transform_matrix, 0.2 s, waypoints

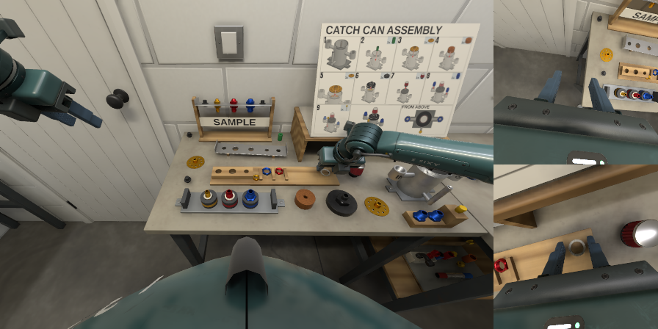R 525 -268 29, 43 -3 -90, -5 -100 0, 40. L 442 347 263, 49 -4 -87, -10 -100 -1, 50. Base. Head 0 46. Camera 110 0 471, 70 0 -72, 0 -100 0
right matrix: 0.901 -0.051 0.431 0.525 -0.045 -0.999 -0.025 -0.268 0.432 0.003 -0.902 0.029; gripper: 0.040
left matrix: 0.865 -0.096 0.493 0.442 -0.088 -0.995 -0.039 0.347 0.494 -0.010 -0.869 0.263; gripper: 0.050
base: 0.000 0.000 0.000
head: 0.000 0.798

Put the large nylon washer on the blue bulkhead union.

right matrix: 0.901 -0.051 0.431 0.525 -0.045 -0.999 -0.025 -0.268 0.432 0.003 -0.902 0.024
left matrix: 0.865 -0.096 0.493 0.442 -0.088 -0.995 -0.039 0.346 0.494 -0.010 -0.869 0.263
base: -0.001 0.000 0.000
head: -0.002 0.797
